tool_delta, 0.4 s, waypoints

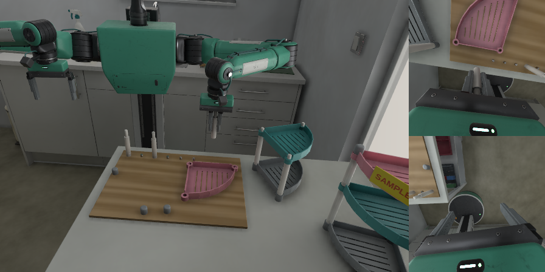R -494 396 882, 0 100 0, -100 0 -9, 110. L 60 478 856, -1 100 -1, -100 -1 5, 17. Base. Camera 631, 3 52 86, 100 -5 0

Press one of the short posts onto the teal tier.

R500500500 L490369439501500500483 B500500500
